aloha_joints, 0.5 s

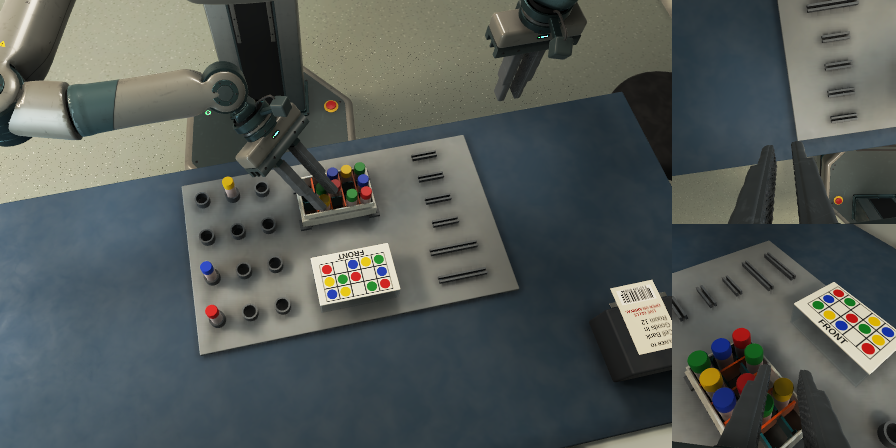R joints 87 17 -93 116 -131 58 59, 575 157 885, 42 57 -70, 80 -60 -1, 28. L joints 131 76 -111 113 106 -104 45, 461 479 1013, 0 0 -100, 14 -99 0, 17. Torso joints 591. Base. Camera 1053 152 1791, -42 2 -91, 6 100 0
[2.283, 1.324, -1.935, 1.965, 1.856, -1.810, 0.787, 0.13, 1.526, 0.289, -1.629, 2.031, -2.289, 1.018, 1.023, 0.22, 0.591, 0.000, 0.000, 0.000]

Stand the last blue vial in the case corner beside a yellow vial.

[2.281, 1.324, -1.935, 1.968, 1.854, -1.808, 0.789, 0.13, 1.614, 0.361, -1.608, 2.041, -2.159, 0.984, 0.956, 0.22, 0.593, 0.000, 0.000, 0.000]
